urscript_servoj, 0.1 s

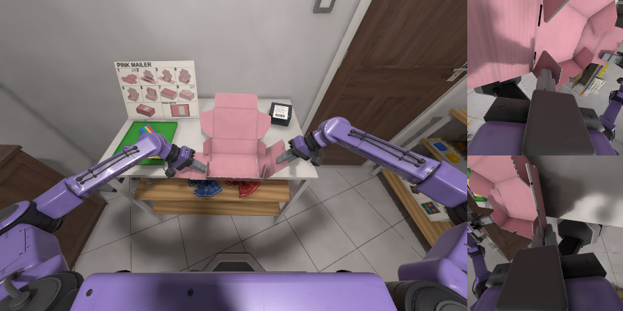R joints 87 66 85 103 -40 -73 48, 498 -194 98, 1 61 -79, 0 -79 -61, 7. L joints 55 60 115 107 -52 -71 54, 478 125 69, 0 -70 -71, 0 -71 70, 0. Torso joints 700. Base. Head 0 52. Camera 126 0 609, 61 0 -79, 0 -100 0
servoj([1.5195, 1.1548, 1.4878, 1.8038, -0.6909, -1.2689, 0.8296]) # right
rq_move(237) # right
servoj([0.9627, 1.0393, 2.0099, 1.8678, -0.9131, -1.2406, 0.9366]) # left
rq_move(255) # left
set_torso([0.700])
set_base([0.000, 0.000, 0.0000])
set_head([-0.0010, 0.9087])

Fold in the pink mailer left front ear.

servoj([1.5177, 1.1510, 1.4887, 1.7981, -0.6819, -1.2766, 0.8204]) # right
rq_move(255) # right
servoj([0.9810, 0.9913, 1.9803, 1.8813, -0.9741, -1.2025, 0.9889]) # left
rq_move(254) # left
set_base([0.000, 0.000, 0.0001])
